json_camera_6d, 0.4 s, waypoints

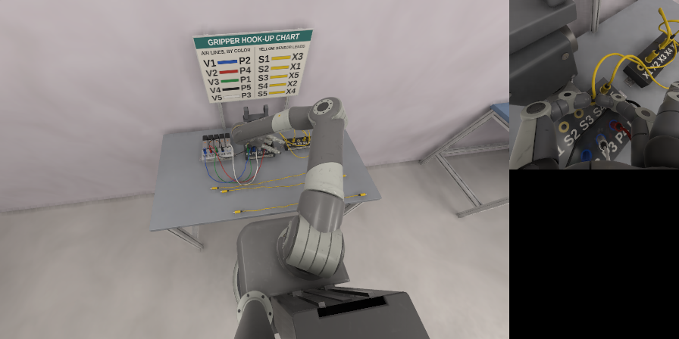R 59 -187 1100, 43 -8 90, 80 50 -34, 5, tips 0 -17 158, 30 125 156, 0 12 160, -30 126 156. Base. Camera 1762, 0 -52 -86
{"arm": {"position": [0.059, -0.187, 1.100], "rotation": [0.420, -0.865, -0.275, 0.798, 0.496, -0.343], "gripper": 0.005, "thumb": [0.000, -0.017, 0.158], "index": [0.030, 0.125, 0.156], "middle": [0.000, 0.012, 0.160], "ring": [-0.030, 0.126, 0.156]}, "base": [0.000, 0.000, 0.000]}

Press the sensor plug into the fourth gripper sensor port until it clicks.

{"arm": {"position": [0.059, -0.188, 1.100], "rotation": [0.421, -0.863, -0.280, 0.798, 0.499, -0.337], "gripper": 0.000, "thumb": [0.000, -0.023, 0.158], "index": [0.030, 0.124, 0.156], "middle": [0.000, 0.022, 0.160], "ring": [-0.030, 0.125, 0.157]}, "base": [0.000, 0.000, 0.000]}
